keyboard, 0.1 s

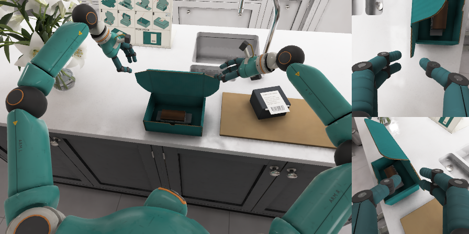R 134 570 621, -69 58 44, 59 9 81, 30, tips 0 -25 145, 12 23 147, -12 23 147. L -201 578 693, 37 92 16, -14 22 -97, 30, tips 0 24 145, 12 -22 146, -12 -23 146. Base. Camera 824, -4 80 60, 100 5 0

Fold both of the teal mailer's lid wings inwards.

R> d1 f1 w3 i1 q4 l7
